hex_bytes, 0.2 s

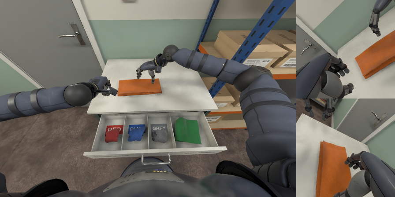R -15 410 473, -9 100 5, -91 -10 40, 80, tips 15 -1 125, 21 94 125, 4 94 126, -12 95 122, -28 96 107. L -216 395 364, -2 95 31, 6 31 -95, 27, tips 15 -26 124, 21 -67 125, 4 -68 125, -12 -68 122, -28 -69 109. Base. Head -5 52. Camera 1310, 0 79 62, 100 0 0

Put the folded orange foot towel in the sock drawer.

7EE87183D81D82F6DA2A7800800800800800800800800800800800800800800800800800800800800800B9B800800800800800800800800800800800800800800800800800800800800
